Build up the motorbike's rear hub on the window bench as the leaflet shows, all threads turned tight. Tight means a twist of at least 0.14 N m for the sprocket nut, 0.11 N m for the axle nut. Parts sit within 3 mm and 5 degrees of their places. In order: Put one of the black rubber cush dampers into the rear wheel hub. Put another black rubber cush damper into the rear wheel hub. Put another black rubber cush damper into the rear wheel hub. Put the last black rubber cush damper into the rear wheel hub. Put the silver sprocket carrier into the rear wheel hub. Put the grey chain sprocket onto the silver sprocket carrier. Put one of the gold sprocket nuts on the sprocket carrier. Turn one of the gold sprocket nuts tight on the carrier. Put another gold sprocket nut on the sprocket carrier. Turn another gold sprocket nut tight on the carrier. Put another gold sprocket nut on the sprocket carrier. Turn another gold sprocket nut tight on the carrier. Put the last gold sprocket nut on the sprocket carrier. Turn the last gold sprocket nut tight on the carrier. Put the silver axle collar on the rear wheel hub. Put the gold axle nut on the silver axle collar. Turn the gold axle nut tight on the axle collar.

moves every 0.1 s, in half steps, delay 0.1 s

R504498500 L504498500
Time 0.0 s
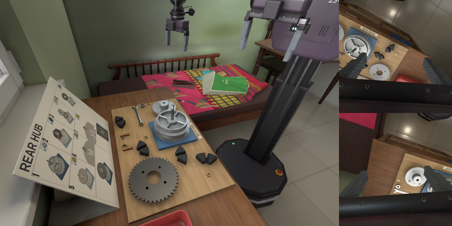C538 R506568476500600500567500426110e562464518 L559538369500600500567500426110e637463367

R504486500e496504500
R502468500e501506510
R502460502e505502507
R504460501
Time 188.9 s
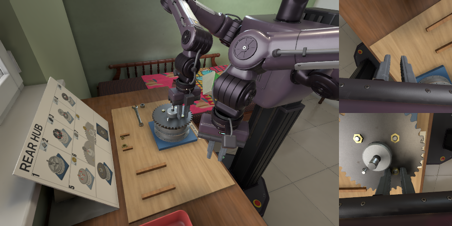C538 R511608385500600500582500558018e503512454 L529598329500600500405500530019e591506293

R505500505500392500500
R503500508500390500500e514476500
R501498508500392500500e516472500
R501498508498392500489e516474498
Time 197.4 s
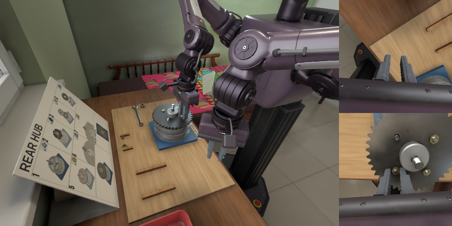C538 R512608386500600500460500592013e509502453 L529598329500600500405500530019e591506293

R504498498500602500500e484522500
R501498496500610500500
R501498496500610500500
R500498498498608500500e486524502
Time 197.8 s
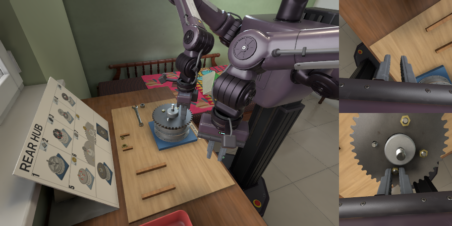C538 R512608385500600500539500592013e505507453 L529598329500600500405500530019e591506293

R500498498498608500500
R498498500500608500510
R498498500500608500505e488524501
R498498500500594500500
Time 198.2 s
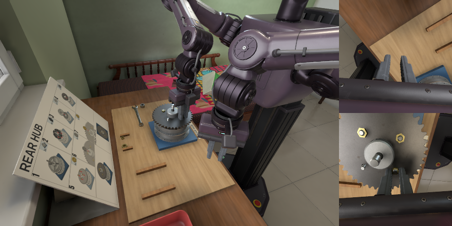C538 R511608385500600500594500533013e503512454 L529598329500600500405500530019e591506293

R502498502500516500500
R504498503500434500500e508484497
R507500505500398500500
R505498505500390500500
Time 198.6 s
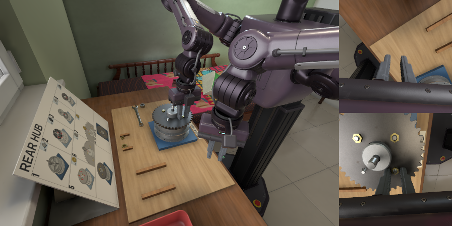C538 R511608385500600500582500557018e504511454 L529598329500600500405500530019e591506293

R505498505500390500500e514476496
R503500506500392500500
R503500508500392500500e516476498
R503498508500390500488e518474498
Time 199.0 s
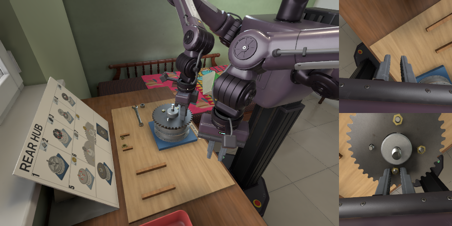C538 R512608386500600500512500599018e507505453 L529598329500600500405500530019e591506293

R501498506498390500500e516476496
R499498506500398500500
R501498506500438500500
hold
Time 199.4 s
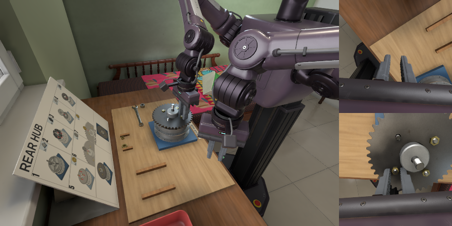C538 R512608387500600500446500584014e510501453 L529598329500600500405500530019e591506293

R502500502
hold
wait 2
R502500500500546500500
R504500498500592500500e486522502
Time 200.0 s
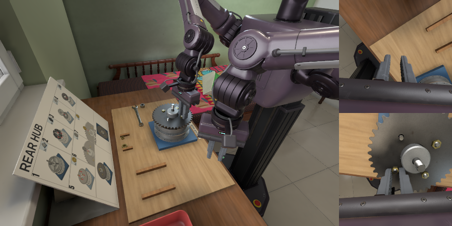C538 R512608387500600500450500586013e509502453 L529598329500600500405500530019e591506293

R502500498500608500500
R502500498500604500500
R500500498500580500500e486518500
R500498504500470500500
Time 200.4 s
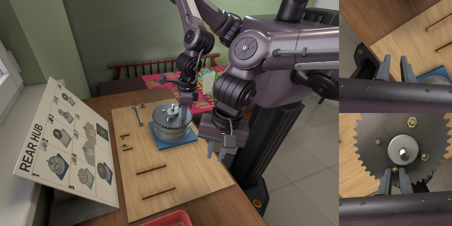C538 R512608386500600500524500597014e506507453 L529598329500600500405500530019e591506293

hold
hold
hold
hold
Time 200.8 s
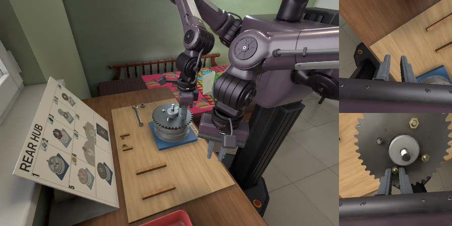C538 R512608386500600500504500600013e507505453 L529598329500600500405500530019e591506293

R502498502500500500510
R502498502500500500505
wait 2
R500500502498504500500
R500500502498518500500
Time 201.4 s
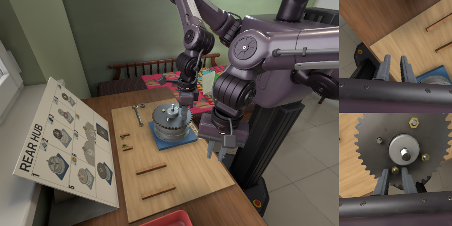C538 R512608386500600500504500600018e507505454 L529598329500600500405500530019e591506293

R500500502500530500500
R500500502500532500500
R502500502500526500500
R502500502500514500500
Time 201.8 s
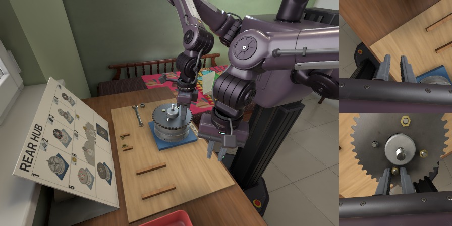C538 R512608386500600500525500597018e506507454 L529598329500600500405500530019e591506293

hold
hold
R500498504500500500488
hold
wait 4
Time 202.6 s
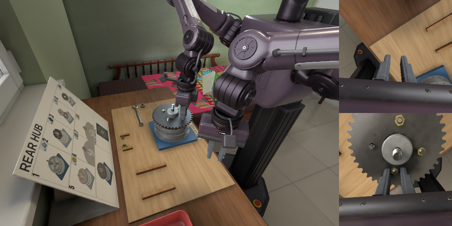C538 R512608386500600500528500596018e505507454 L529598329500600500405500530019e591506293

hold
hold
hold
hold
R502498502500516500500
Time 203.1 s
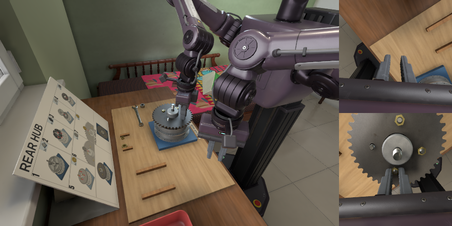C538 R512608386500600500528500596012e505507454 L529598329500600500405500530019e591506293

R502498500500534500500e500504498
R502498500500538500500
R502498500498538500500
R500498500498538500500
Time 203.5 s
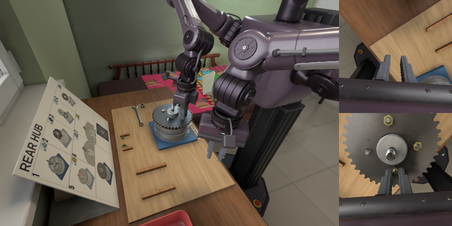C538 R512608385500600500553500585012e505509454 L529598329500600500405500530019e591506293

R500498502500538500500
R500498502500538500500
R500498502500540500500
R500498502500540500500
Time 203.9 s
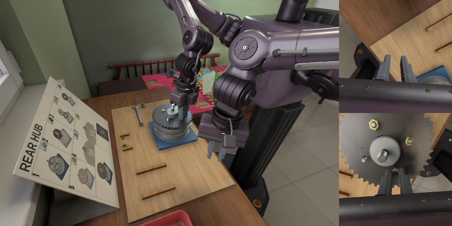C538 R511608385500600500575500566012e504511454 L529598329500600500405500530019e591506293

R500498502500536500500e498504498
R502498502500524500500
hold
hold
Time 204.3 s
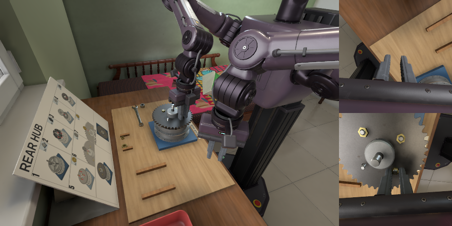C538 R511608385500600500585500552013e503511454 L529598329500600500405500530019e591506293

R502498504500500500510
R502498504500500500506
hold
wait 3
R500496502
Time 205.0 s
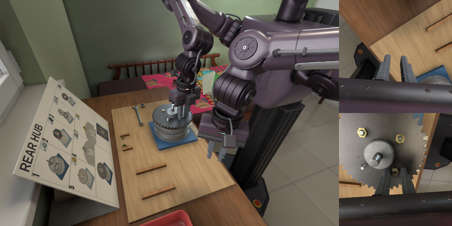C538 R511608385500600500585500552019e503511454 L529598329500600500405500530019e591506293

R500476502
R500452502500498500500
R498432502500486500500
R490424501500468500505
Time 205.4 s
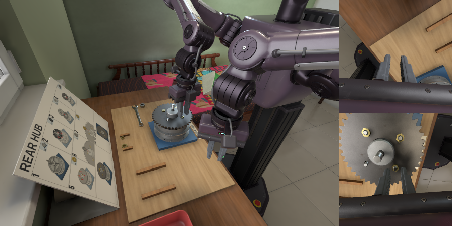C538 R511601385500600500584500554019e506507456 L529598329500600500405500530019e591506293

R468438498500442500500e525462507
R443462497500422500500e522468497
R429492497500412500500e512482486
R423514495500410500500e505494477
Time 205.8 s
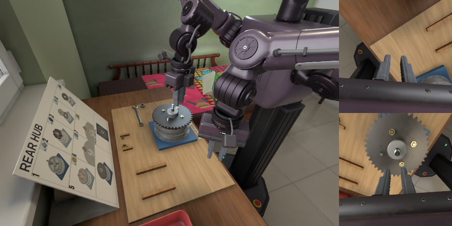C538 R502589384500600500549500587019e510500456 L529598329500600500405500530019e591506293

R423524495500410500500e505500471
R423526495498410502500e504502467
R425526495498410502500
R425524495498410502500e495516460
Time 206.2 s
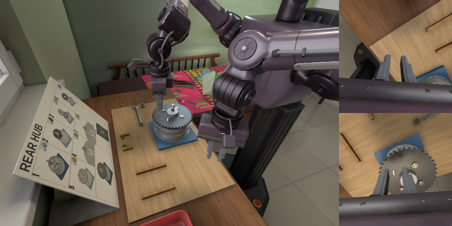C538 R484595382500600500483500598024e511500449 L529598329500600500405500530019e591506293

R423524495498410502500e483534464
R423526495500408500500e474550465
R423526495500410500500e475556461
R425528495498410502500e478560454
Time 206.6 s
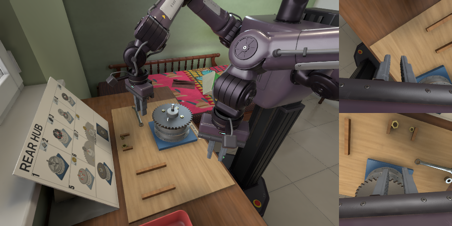C538 R467601381501600500424500564024e507509442 L529598329500600500405500530019e591506293

R431536496498408502500e482564454
R439544497500410502500e486572451
R455556497500416502500e489572459
R474564499498426502500e490566469
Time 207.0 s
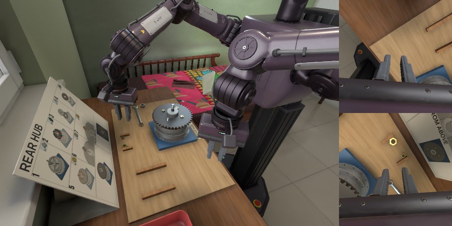C538 R452610379500600500400500502024e504524433 L529598329500600500405500530019e591506293

R488558501500454502500e492560481
R499546504
R502524504498498500500
hold
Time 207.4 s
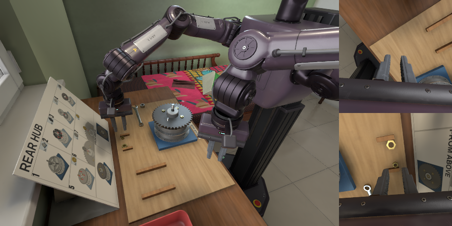C538 R449622379500600500403500474024e502532431 L529598329500600500405500530019e591506293

hold
hold
R504520503502494500500
R505542505502488500500
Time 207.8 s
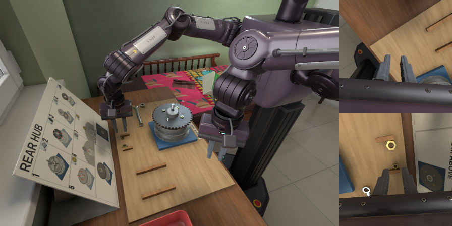C538 R449622379500600500404500473024e502533431 L529598329500600500405500530019e591506293

R505548505500490500500e499540490
R502540504e499540492
R502528504
R504518503500500500482
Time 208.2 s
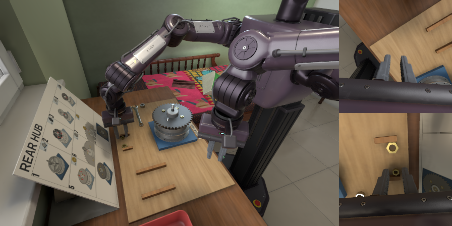C538 R449632379500600500405500468024e501539430 L529598329500600500405500530019e591506293

hold
hold
R502498502
hold
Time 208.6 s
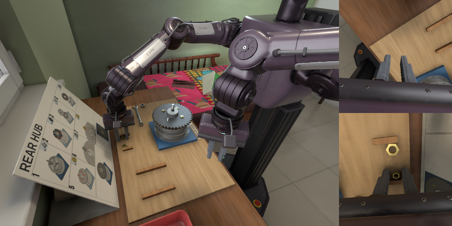C538 R449634379500600500405500468016e502540430 L529598329500600500405500530019e591506293

R502500504
R502498504
R502486504
R504468503
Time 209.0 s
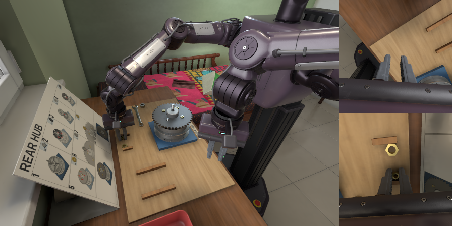C538 R449634379500600501405500468012e502539429 L529598329500600500405500530019e591506293

R509442505
R515424504500498500500
R533418506500494500500
R557420505500490500500
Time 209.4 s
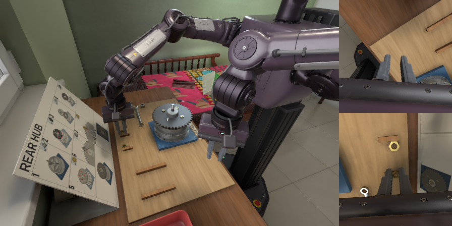C538 R451620379500600500406500467012e501529435 L529598329500600500405500530019e591506293

R583432506500486500500
R603446505500484498500
R613458504500484498500e509452539
R617466504502486498500e514454529
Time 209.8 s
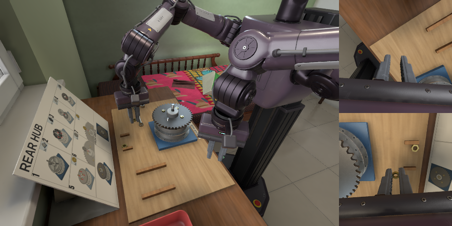C538 R470606380499600500410499457012e502516447 L529598329500600500405500530019e591506293

R617474504502486498500e511468523
R605482503500486498500
R575500503500490498500
R543516505500494498500
